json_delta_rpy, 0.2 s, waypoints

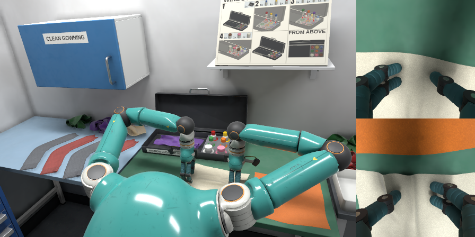R 363 -199 24, 1 0 -100, -100 1 -1, 42, tips 0 -30 146, 12 29 147, -12 29 147. L 375 -6 24, 1 -1 -100, 100 0 1, 42, tips 0 30 146, 12 -29 147, -12 -29 147. Base. Camera -465 -302 698, 85 33 -42, 33 -94 -8

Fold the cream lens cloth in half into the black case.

{"right": {"position": {"x": -2.9, "y": 0.2, "z": -0.7}, "grip": 0.38, "thumb": {"thumb_x": 0.0, "thumb_y": -3.0, "thumb_z": 0.0}, "index": {"index_x": 0.0, "index_y": 3.1, "index_z": 0.0}, "middle": {"middle_x": 0.0, "middle_y": 4.0, "middle_z": 0.0}}, "left": {"position": {"x": -2.9, "y": 0.3, "z": -0.1}, "rotation": {"roll": -0.1, "pitch": 0.1, "yaw": 0.0}, "grip": 0.38, "thumb": {"thumb_x": 0.0, "thumb_y": 3.5, "thumb_z": 0.0}, "index": {"index_x": 0.0, "index_y": -2.7, "index_z": 0.0}, "middle": {"middle_x": 0.0, "middle_y": -3.6, "middle_z": 0.0}}, "base": {"forward": -0.1, "left": 0.0, "turn_left": 0.0}}
